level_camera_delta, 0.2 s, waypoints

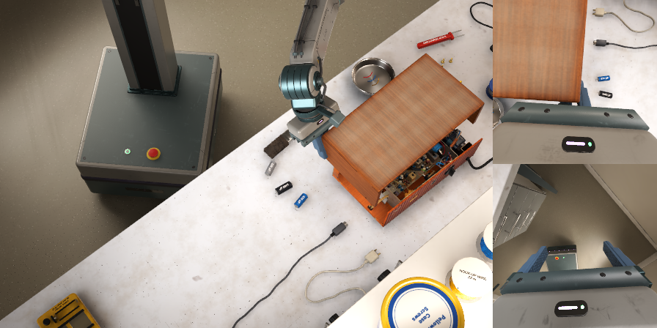R -714 1300 574, 0 100 0, -99 0 10, 110. L 140 1356 711, 30 91 -29, -77 6 -63, 8. Camera 1474, -2 89 45, 100 3 0

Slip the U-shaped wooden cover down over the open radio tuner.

R500500500500500500500 L504498503501500497492
